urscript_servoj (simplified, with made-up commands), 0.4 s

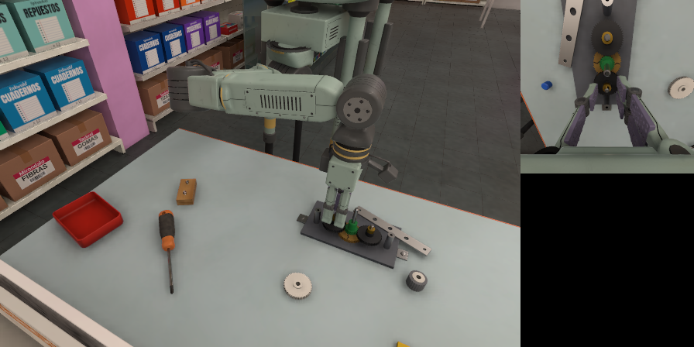R joints 12 103 -77 110 -74 97 2, 547 315 62, 1 0 -100, 99 13 0, 31. Torso joints 598. Base. Camera 1002 440 520, -64 -45 -63, -57 82 0
servoj([0.2140, 1.7938, -1.3516, 1.9194, -1.2891, 1.6991, 0.0417])
rq_move(189)
set_torso([0.598])
set_base([0.000, 0.000, 0.0000])

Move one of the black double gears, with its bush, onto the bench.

servoj([0.2157, 1.7755, -1.3765, 1.9351, -1.3121, 1.6772, 0.0459])
set_base([0.000, 0.000, -0.0001])
